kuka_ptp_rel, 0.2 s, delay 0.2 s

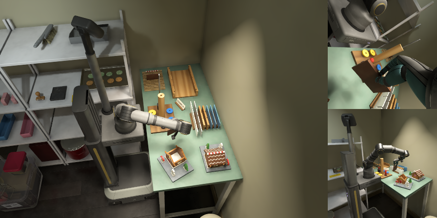R joints 84 42 63 90 4 93 -133, 378 -142 1038, 14 21 -97, -34 93 16, 0, tips 12 32 105, 13 48 106, 5 37 54. Torso joints 571. Base. Camera 176 -985 2243, 10 64 -77, 99 -17 -1

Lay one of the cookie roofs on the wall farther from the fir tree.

PTP_REL {A1 -0.27, A2 3.51, A3 -2.13, A4 -5.01, A5 -2.58, A6 3.55, A7 -3.21}
